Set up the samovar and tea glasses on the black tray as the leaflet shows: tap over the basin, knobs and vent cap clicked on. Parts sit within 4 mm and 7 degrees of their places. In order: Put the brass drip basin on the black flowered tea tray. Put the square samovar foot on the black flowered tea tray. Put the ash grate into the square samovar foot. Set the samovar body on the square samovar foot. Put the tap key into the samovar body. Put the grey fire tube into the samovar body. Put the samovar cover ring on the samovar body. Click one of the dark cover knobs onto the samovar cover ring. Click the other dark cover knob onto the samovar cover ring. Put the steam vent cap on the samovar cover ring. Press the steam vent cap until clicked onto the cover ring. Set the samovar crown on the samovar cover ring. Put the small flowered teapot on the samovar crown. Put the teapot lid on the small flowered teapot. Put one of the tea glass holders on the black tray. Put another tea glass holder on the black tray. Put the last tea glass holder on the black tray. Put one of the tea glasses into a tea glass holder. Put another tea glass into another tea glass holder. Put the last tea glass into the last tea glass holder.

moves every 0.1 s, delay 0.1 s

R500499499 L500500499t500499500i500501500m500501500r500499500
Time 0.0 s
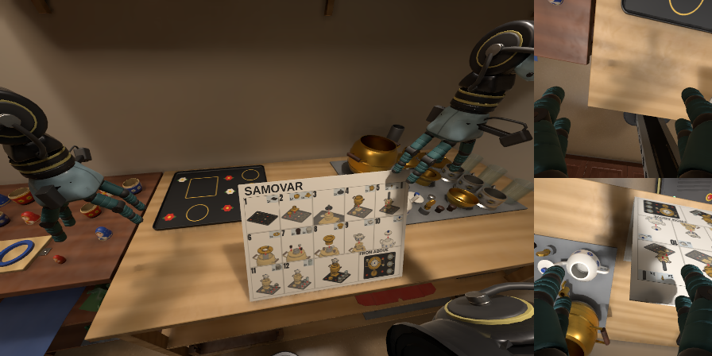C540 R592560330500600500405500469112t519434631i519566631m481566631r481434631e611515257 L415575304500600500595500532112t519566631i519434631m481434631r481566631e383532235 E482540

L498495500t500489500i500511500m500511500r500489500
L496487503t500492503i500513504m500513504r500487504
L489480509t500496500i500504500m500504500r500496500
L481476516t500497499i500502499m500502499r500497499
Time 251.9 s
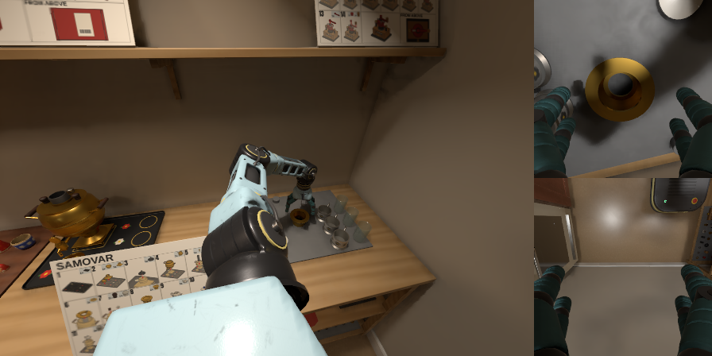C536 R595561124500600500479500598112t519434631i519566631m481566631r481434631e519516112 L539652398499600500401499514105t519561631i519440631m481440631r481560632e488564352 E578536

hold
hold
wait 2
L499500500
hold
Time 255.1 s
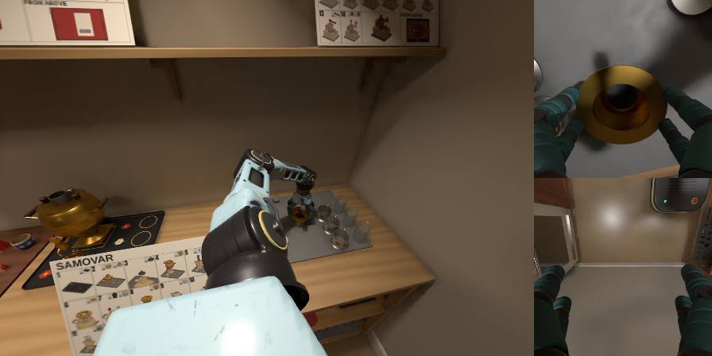C536 R595561124500600500479500598112t519434631i519566631m481566631r481434631e519516112 L540659398500600500401500514081t519547631i519450631m481450631r481546632e490567352 E578536

hold
hold
hold
hold
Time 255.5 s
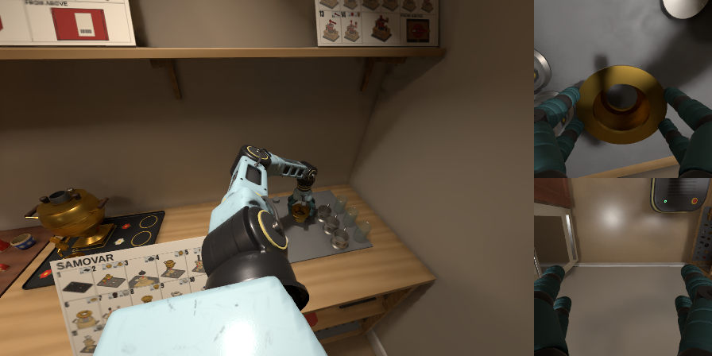C536 R595561124500600500479500598112t519434631i519566631m481566631r481434631e520516113 L540654398500600500401500514081t519547631i519450631m481450631r481546632e489564352 E578536

hold
L492490499
L483482499
L469476499
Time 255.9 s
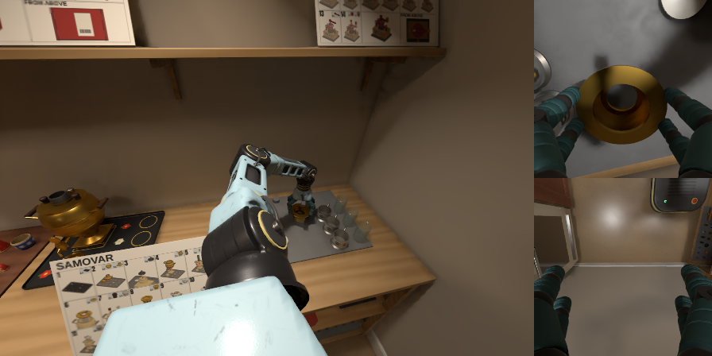C536 R595561124500600500479500598112t519434631i519566631m481566631r481434631e519516112 L539653398500600500401500514081t519547631i519450631m481450631r481546632e488564352 E578536

L456474500
L446472500
L441471500
L441467501e467462486
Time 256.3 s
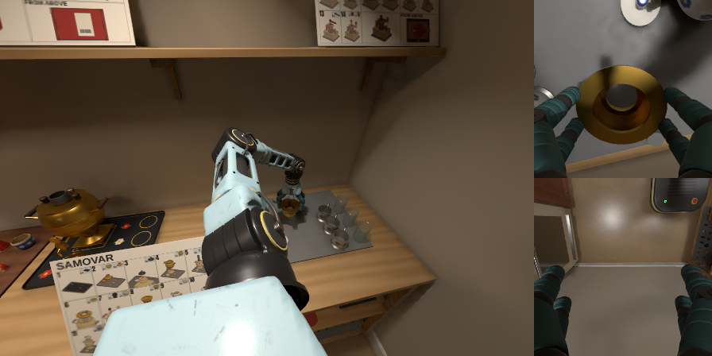C536 R595561124500600500479500598112t519434631i519566631m481566631r481434631e520516112 L525644398501600501401500514081t519547631i519450631m481450631r481546632e479552351 E578536

L442464502
L444461503
L445460503
L446459503
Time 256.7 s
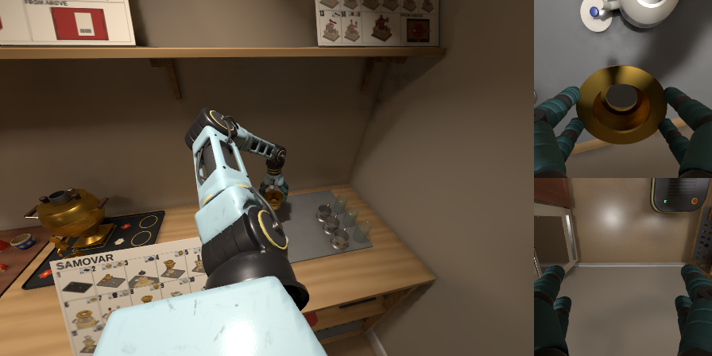C536 R595561124500600500479500598112t519434631i519566631m481566631r481434631e520516112 L506632399501600501401501514081t519547631i519450631m481450631r481546632e468539346 E578536

L448460503
L452467503
L460476503
L474486502
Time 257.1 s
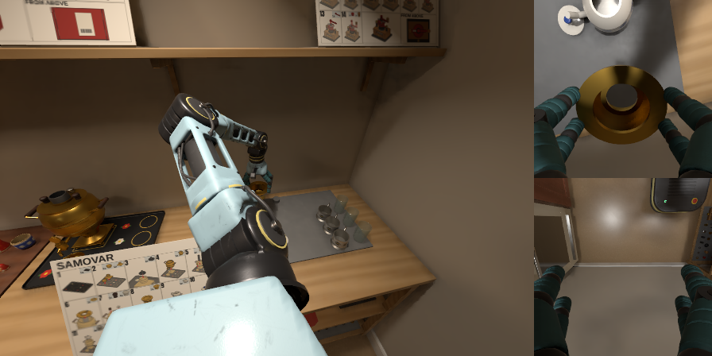C536 R595561124500600500479500598112t519434631i519566631m481566631r481434631e520516113 L489620400501600501401501514081t519547631i519450631m481450631r481546632e460531339 E578536

L487493501
hold
hold
hold
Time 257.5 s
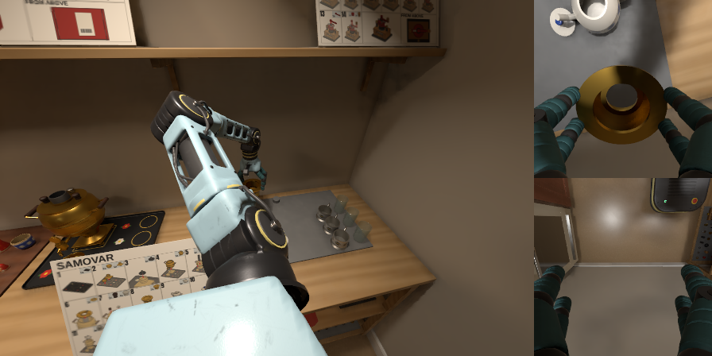C536 R595561124500600500479500598112t519434631i519566631m481566631r481434631e520516112 L484618401500600500401500514081t519547631i519450631m481450631r481546632e458529337 E578536

hold
B498500500
B493500500
B486500500
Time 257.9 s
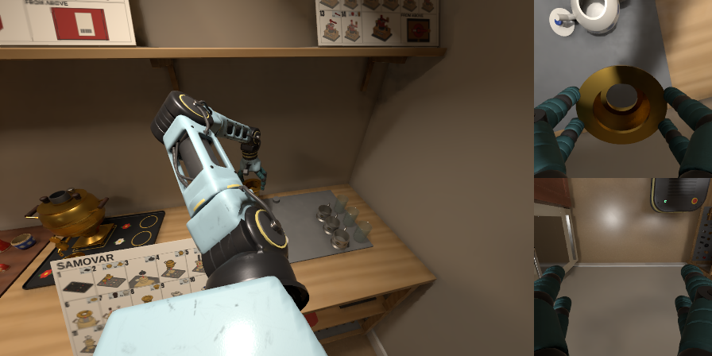C536 R595561124500600500479500598112t519434631i519566631m481566631r481434631e520516112 L484618401500600500401500514081t519547631i519450631m481450631r481546632e458529337 E578536

B478499500
B470499500
B463499500
B457500500
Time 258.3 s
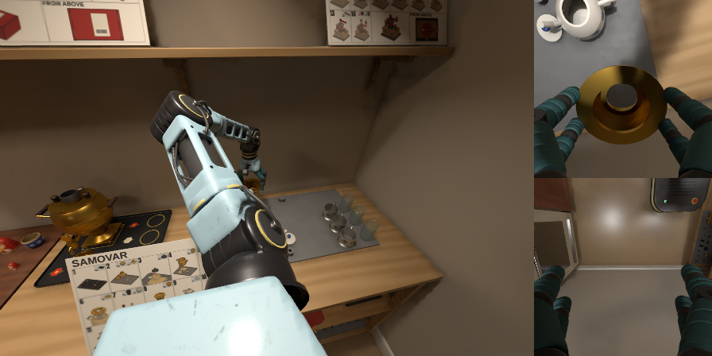C536 R594561124500600500479500598112t519434631i519566631m481566631r481434631e520516113 L483617401500600500401500514081t519547631i519450631m481450631r481546632e459529337 E578536

B452499500
B447499499
B442499499
B438499500
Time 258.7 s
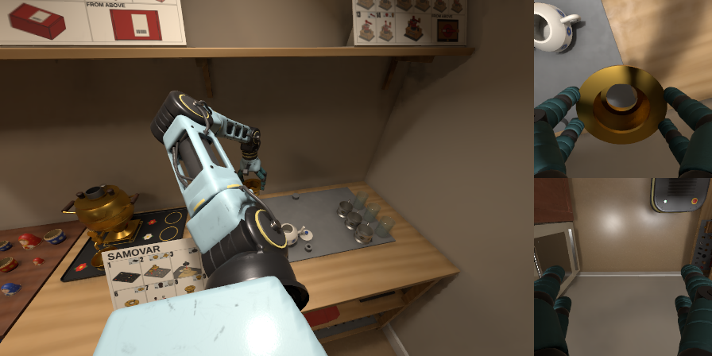C536 R594561124500600500479500598112t519434631i519566631m481566631r481434631e522516113 L484618401500600500401500514081t519547631i519450631m481450631r481546632e460529337 E578536

Li500518500m500517501 B435499500
B434499500
B433499500
B432499500
